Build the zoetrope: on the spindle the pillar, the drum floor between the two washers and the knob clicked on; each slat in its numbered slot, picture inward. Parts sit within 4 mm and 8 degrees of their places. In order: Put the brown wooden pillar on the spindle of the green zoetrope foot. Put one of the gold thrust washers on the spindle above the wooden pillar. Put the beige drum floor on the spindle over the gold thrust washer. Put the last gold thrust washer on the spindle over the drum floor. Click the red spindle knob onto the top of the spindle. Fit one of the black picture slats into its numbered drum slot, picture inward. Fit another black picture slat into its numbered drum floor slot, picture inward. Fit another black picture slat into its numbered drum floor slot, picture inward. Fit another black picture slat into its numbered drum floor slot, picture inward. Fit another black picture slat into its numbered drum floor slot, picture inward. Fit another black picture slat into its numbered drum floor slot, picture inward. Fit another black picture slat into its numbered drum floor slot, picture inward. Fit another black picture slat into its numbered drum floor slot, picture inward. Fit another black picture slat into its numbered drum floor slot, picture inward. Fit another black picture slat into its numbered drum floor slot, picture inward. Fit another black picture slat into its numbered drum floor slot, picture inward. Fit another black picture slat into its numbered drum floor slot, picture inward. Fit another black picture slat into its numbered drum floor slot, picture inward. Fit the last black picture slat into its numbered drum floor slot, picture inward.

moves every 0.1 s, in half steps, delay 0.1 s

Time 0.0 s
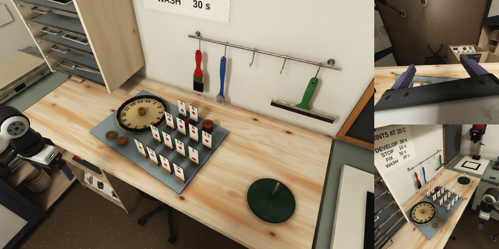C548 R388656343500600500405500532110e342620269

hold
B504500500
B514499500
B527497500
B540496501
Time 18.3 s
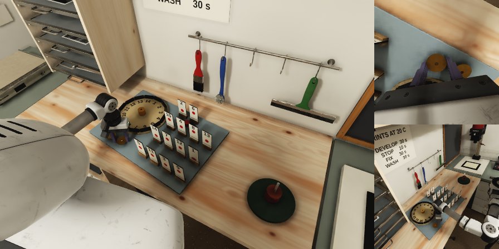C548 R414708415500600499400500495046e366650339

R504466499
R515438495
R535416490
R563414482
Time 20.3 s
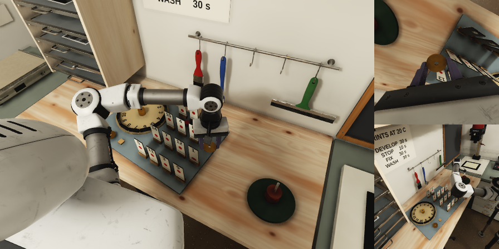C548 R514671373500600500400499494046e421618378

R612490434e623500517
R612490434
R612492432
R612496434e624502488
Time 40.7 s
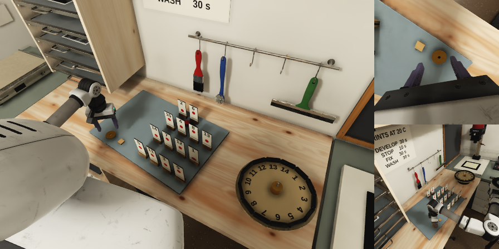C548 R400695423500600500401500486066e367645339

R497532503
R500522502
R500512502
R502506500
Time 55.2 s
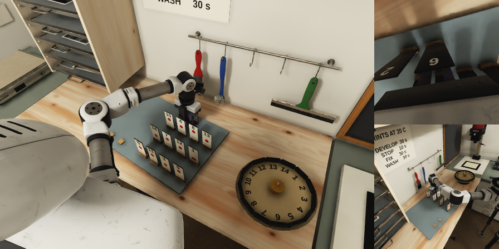C548 R494698431500600500580500440025e419632381

R583452414
R589460406
R591464406
R591468404
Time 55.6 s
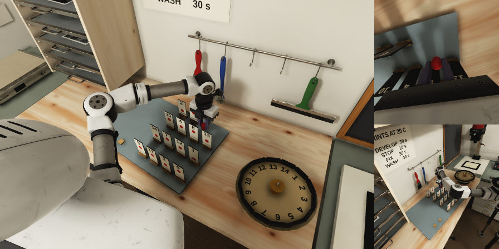C548 R510689414500600501580501440025e425626382

R591468404
R589468404
R589468402e573498506
R586468399e577510507
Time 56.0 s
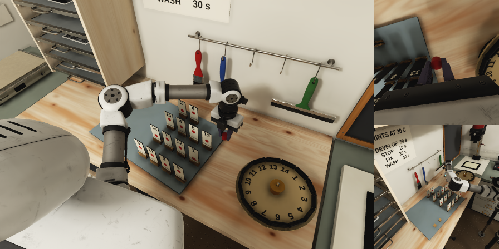C548 R530682393500600501580501440025e438620382

R582468399e582500500
R579466398
R576468393
R574470391e589500484
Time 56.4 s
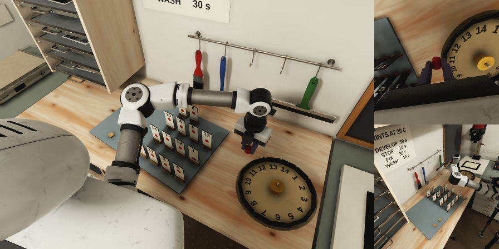C548 R548675370500600500580501440025e456620382

R568472392e591512484
R560482404
R549492419
R534506441
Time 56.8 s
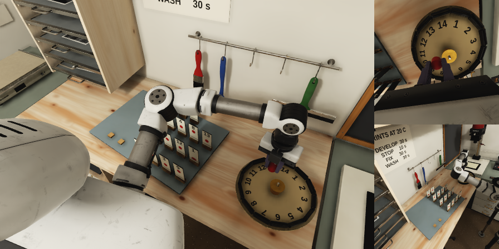C548 R563670346499600500580501440025e478619376

R520520463
R509524484
R501520496
R500512500
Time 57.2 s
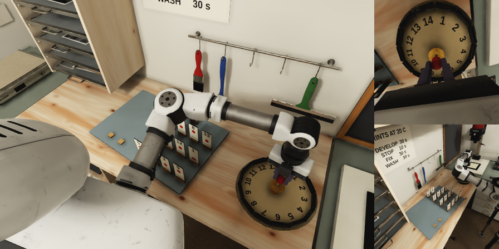C548 R565674341500600500580500440025e482620375

R500506502
hold
hold
R500500500
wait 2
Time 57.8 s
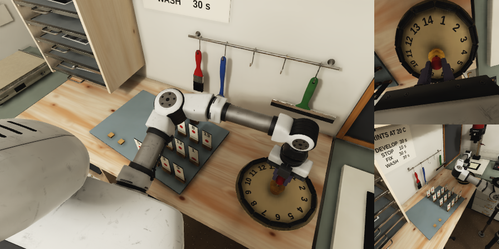C548 R565675341500600500580500440025e482621375

R500502500
R498508500
R498512500
R498512500
R500510500
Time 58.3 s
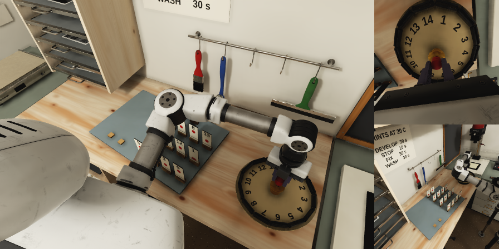C548 R565677341500600500580500440025e482621375

R500510500
R500510500
R500510500
R500508500
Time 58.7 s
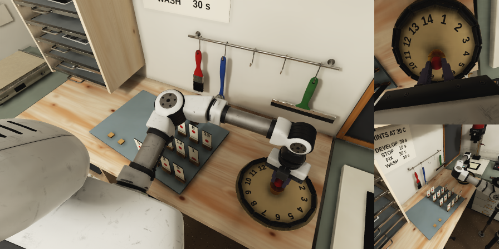C548 R565679341500600500580500440025e482622376

R500508500
R500508500
R500506500498500500500
hold
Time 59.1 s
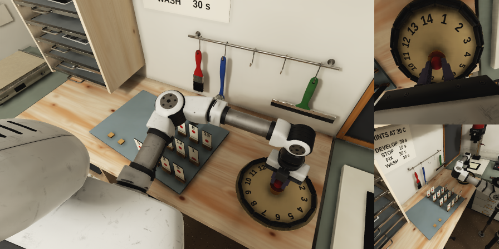C548 R565681341500600500580500440025e482623376

hold
R500506500
R500510500
R500516500
R500520500
R500524500
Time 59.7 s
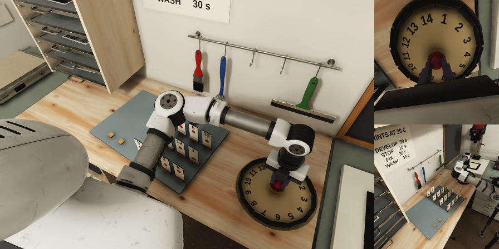C548 R565681341500600500580500440025e482623376

R500526500
R498526500
R498526500
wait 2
R498520500
R498512500
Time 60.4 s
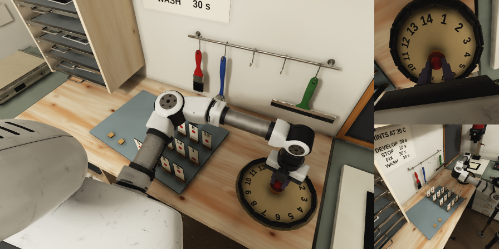C548 R565681341501600500580499440025e482623376

R498506500
R498500500
R498498500
R498496500
hold
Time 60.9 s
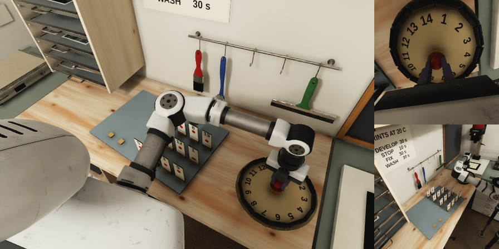C548 R565681341500600499580500440025e482623376

hold
R498498500
R498500500500500502520
hold
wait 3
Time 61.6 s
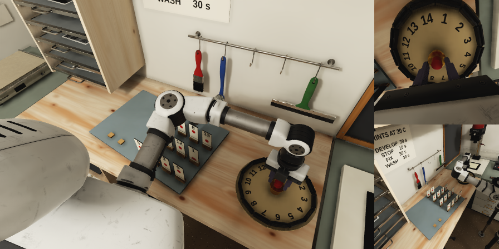C548 R565681341500600500580500440045e482623376

hold
hold
hold
R502486500500500498500
R500470500
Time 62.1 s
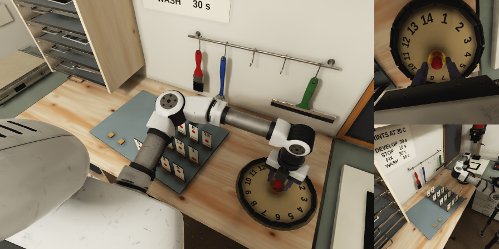C548 R565681341499600500580500440045e482623376

R493458504
R481452508502504500500
R456460524502518500500
R429474541500532500482
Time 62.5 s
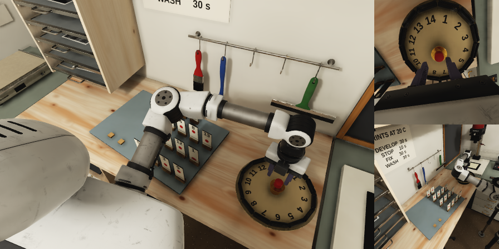C548 R561671344501600500576500435045e476618377

R413486550498550500500e411518532
R407494552498564502500e407534533
R407500552500572502500e406536527
R410504553500574502500
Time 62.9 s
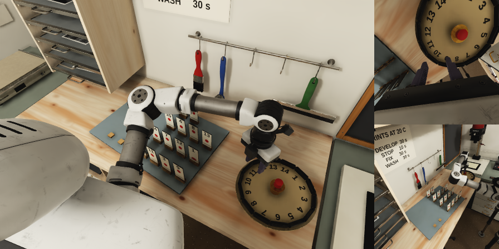C548 R543669354501600500547499412039e461622382

R410504553500574502500
R410504553500574502500e400512500
R410504553500574502500e397500490
R410504553498572500500e398496482
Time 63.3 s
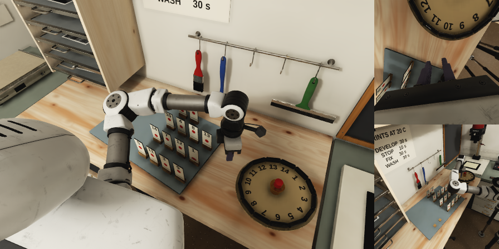C548 R521670367500600500487500401027e434628384

R410504555498568500500e401506479
R412506557500562502500e406498472
R423512548500546502500e418500471
R435516539500528502500
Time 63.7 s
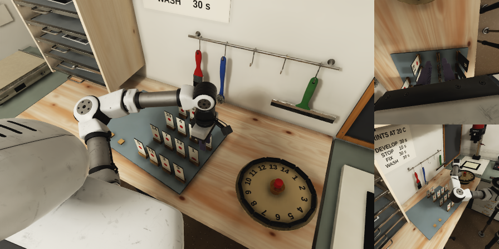C548 R503671379500600500446500416027e414628379

R459524526500514500500
R479528515500506500500
R491524506
R498518500
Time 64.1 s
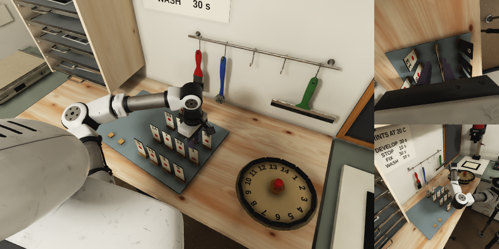C548 R497676382500600500440500420027e408632377

R500512500
hold
hold
R500500500
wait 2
R500512502
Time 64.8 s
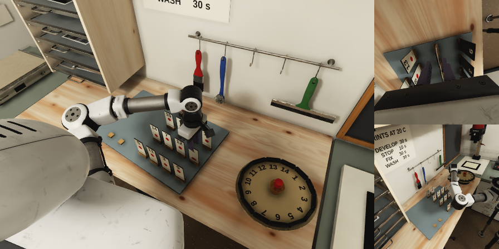C548 R496678383500600500440500420027e407633377

R498526502
R498538502
R500542500
R500532500
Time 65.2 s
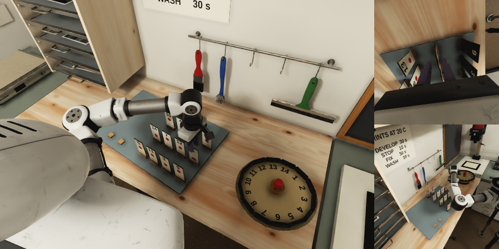C548 R496683383500600500440500420027e407636377

R500516500
R500506500
hold
hold
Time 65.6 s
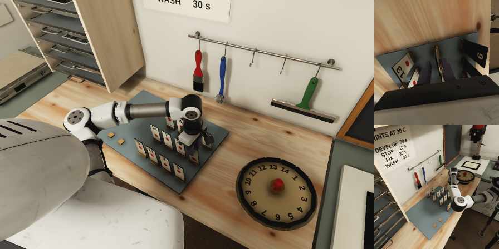C548 R496687383500600500440500420027e407638377

R500500500500500500474
hold
hold
hold
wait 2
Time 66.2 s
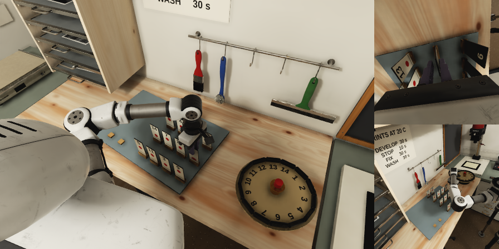C548 R496687383500600500440500420003e407638378

hold
hold
R500484500
R502466500
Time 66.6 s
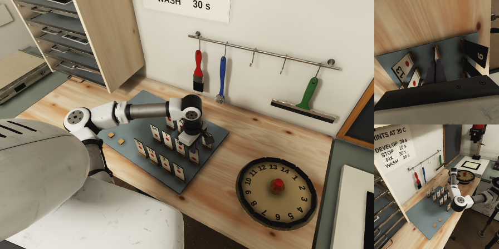C548 R496687383500600500440500420002e407638378

R510442498
R525424492500504500500
R558426485500508500500
R589438476500514500500
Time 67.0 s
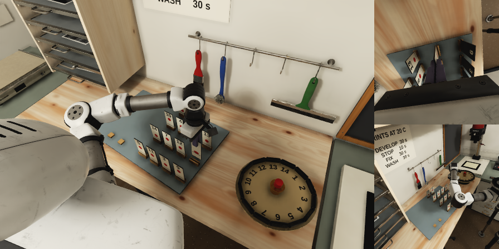C548 R503672381500600500438500422002e414629379

R612456471500520500500
R624468468500526500500
R628480467500528500500
R628484467502526498500
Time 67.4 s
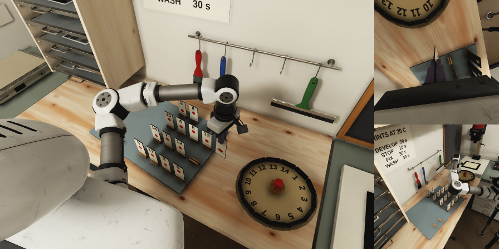C548 R525665375499600499426499432002e434624383

R630488467502526498500
R630488469502526498500
R631488470502522500500
R628488469502516500500
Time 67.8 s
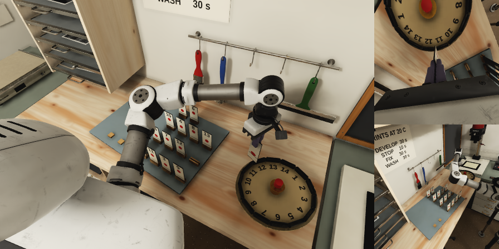C548 R553662368499600500415499447002e462622382

R628488467
R624490470
R608492471
R588496474
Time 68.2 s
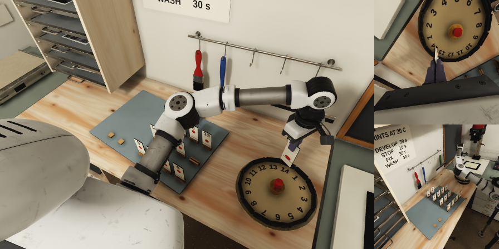C548 R580659360499600499412499452002e490621371

R561508480502500498500
R538522487
R518526496500500498500
R504520501
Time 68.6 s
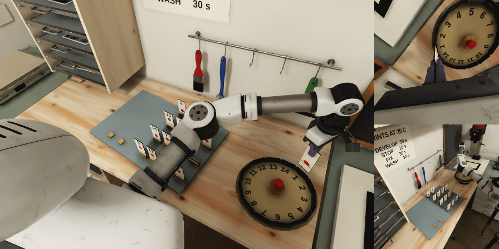C548 R592662356499600500412499452002e504622362

R500512502
R500506502
hold
hold
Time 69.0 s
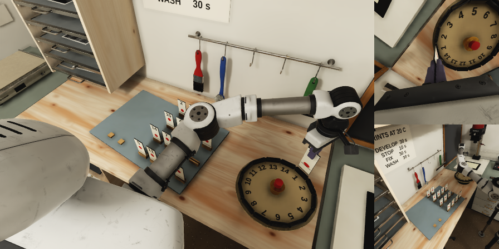C548 R592664356500600500412500452002e504624362

R498500500
hold
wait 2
R500502500
R498506500
